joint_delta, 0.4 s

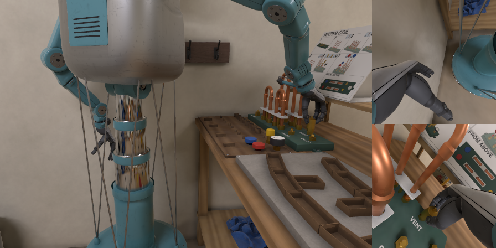R joints 9 71 -45 78 24 -32 83, 369 -594 844, 0 0 -100, 76 -65 0, 22, tips 13 28 124, 21 65 125, 4 65 125. L joints -26 15 -15 74 5 -37 17, 71 255 622, -52 0 -85, -85 0 52, 96, tips 15 12 123, 21 -106 124, 4 -106 125. Torso joints 438. Base. Camera -720 -690 1078, 83 50 -25, 52 -85 0

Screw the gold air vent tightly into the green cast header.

R522483497512489401591484t507529488i499481493m501491496 L500500500500500500500500 B500500500
